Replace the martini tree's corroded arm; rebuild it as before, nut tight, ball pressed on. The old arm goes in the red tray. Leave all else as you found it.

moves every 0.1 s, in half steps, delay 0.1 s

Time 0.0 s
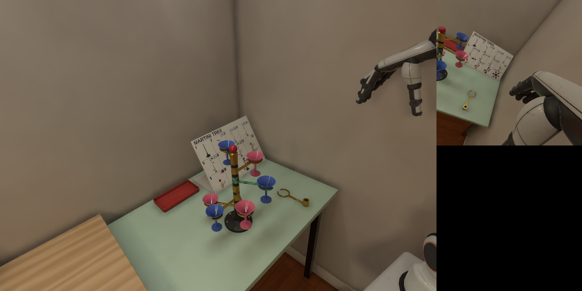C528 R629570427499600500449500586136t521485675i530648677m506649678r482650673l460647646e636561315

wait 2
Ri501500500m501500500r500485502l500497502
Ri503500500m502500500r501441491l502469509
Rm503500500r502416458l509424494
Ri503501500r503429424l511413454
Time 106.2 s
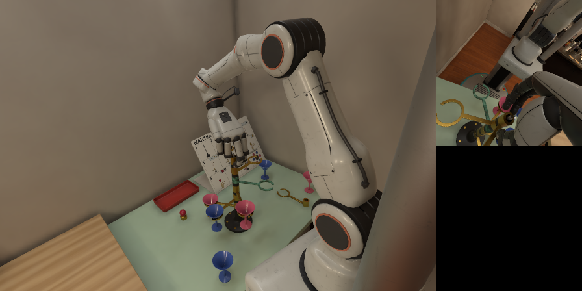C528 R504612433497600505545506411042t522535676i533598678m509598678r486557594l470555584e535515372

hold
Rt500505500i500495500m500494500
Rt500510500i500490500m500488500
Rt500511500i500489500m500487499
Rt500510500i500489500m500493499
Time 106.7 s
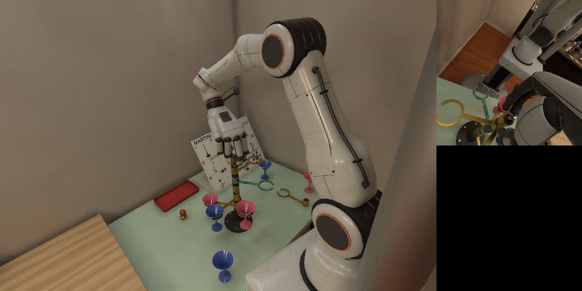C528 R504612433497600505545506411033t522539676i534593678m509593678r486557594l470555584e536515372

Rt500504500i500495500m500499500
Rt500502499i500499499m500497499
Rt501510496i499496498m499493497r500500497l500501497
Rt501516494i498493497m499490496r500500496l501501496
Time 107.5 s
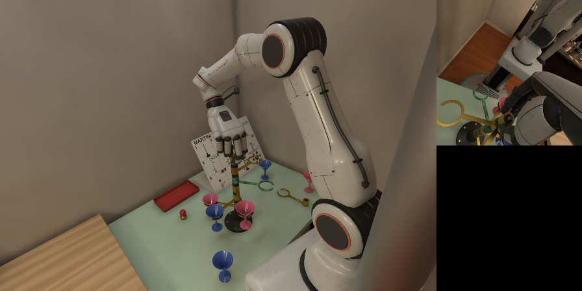C528 R504610433497600505545506411019t522545676i533585677m508586678r486558589l470556580e536514371

R501450497t501523493i499490497m500488495r500501496l500501497
R502456499r500501496l500501497
R502472499i498491497r500501496l500501497
Rr500501496l500501497
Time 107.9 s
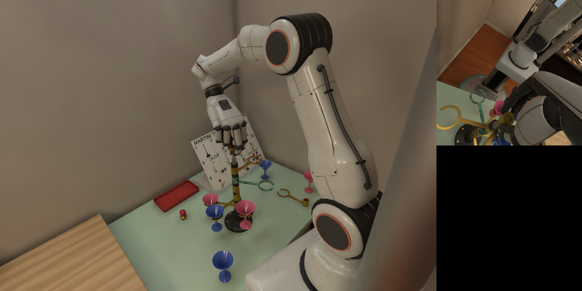C528 R504600432496600505545506411018t522546676i534584677m509586678r486558584l470558576e537513369

R502496499
Rr499502498
hold
hold
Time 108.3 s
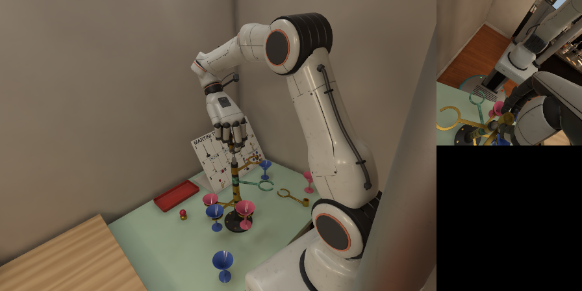C528 R504599433497600505545506411018t522546676i534584677m509586678r486560580l469559573e537513369

R496490500500498500500
R486484503500494500500
R464496509502486499500
R444518517502480499500
R423532525502474499500
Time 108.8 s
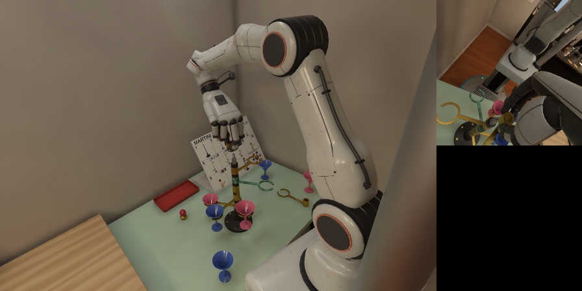C528 R500598434497600505550506414018t522546676i534584677m509586678r485560580l469559573e535514371

R411538528503468501500
R407540528503464501500
R411542528504462500500
R424546531505462502500
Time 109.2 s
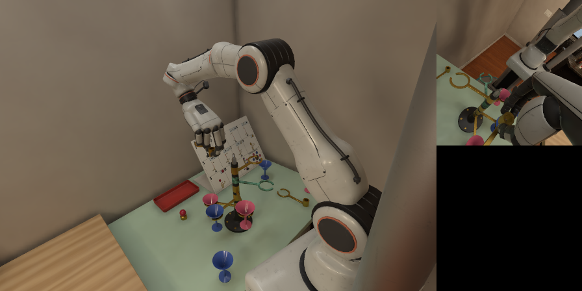C528 R481606439497600504568505427018t522546676i534584677m509586678r485560580l469559573e521525378

R438552533504464504500
R458560532504464504500
R477564531505462502500
R499570530505462502500
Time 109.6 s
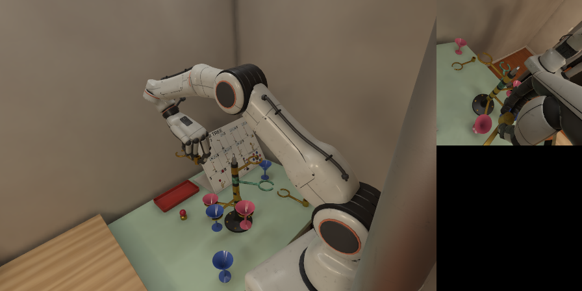C528 R467619446496600504585506448018t522546676i534584677m509586678r485560580l469559573e510536383

R517574530504462504500t500522493r500501499
R535580530504462504500
R549582527504464503500
R557584525504464503500
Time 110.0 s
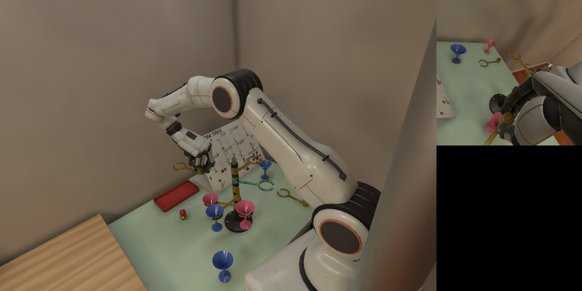C528 R469636452494600504597507475018t522546676i534584677m509586678r486560580l469559573e508538383

R560582526504466503500
R562582525505466502500
R561582524504466500500
R563584524503466501500
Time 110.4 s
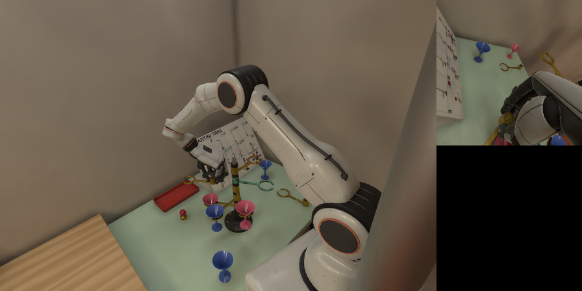C528 R481655459492600504600507501018t522546676i534584677m509586678r486561579l469559573e512536384

R559582524504468503500
R553582521504472503500
R544580516503476501500
R527572509504486500500
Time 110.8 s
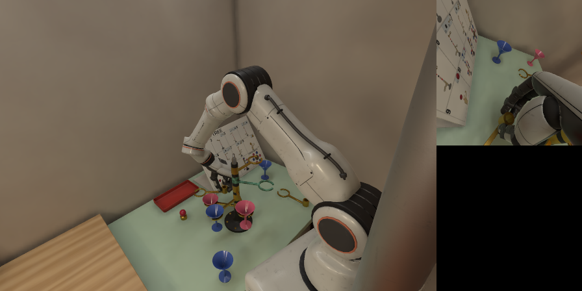C528 R492674464491600503596508526018t522546676i534584677m509586678r486561579l469559573e514538389

R513560503
R505542497502500499500
R504522498
R502506499501500502500
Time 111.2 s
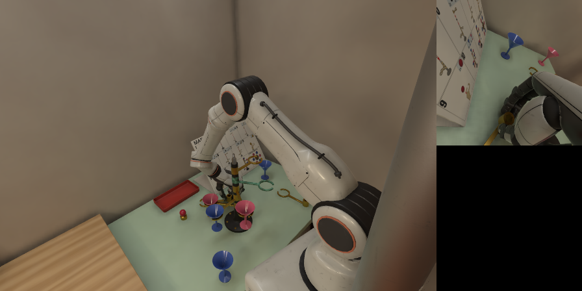C528 R496688466492600503595507532018t522546676i534584677m509586678r486561579l469559573e513545393

R502500499
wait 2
R502500499t500511497i499496499m500494498
Rt500501500i500499500m500499500
Rt500499500i500501500m500501500
Rt500499500i500502500m500502500
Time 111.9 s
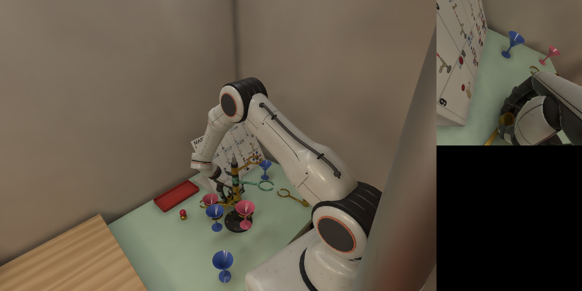C528 R496689466491600504595507532020t522545676i534585678m509587678r486561579l469559573e513546393

Rt500498500i500503500
Rt500498500i500503500m500502500
Rt500491500i500509500m500509500r500500504l501498503
Rt500492500i500509500r500498505l501496505
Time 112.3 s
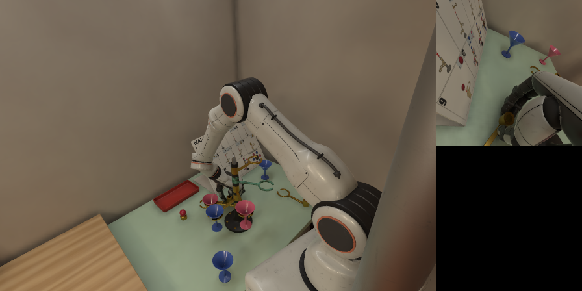C528 R496689466491600504595507532026t522542676i534588678m509589678r486561580l469559573e513546393

Rt500495500m500506500r500497510l501498507
Rl500499504
R502484499r500500505l501500503
R502462499r500500503l500500502
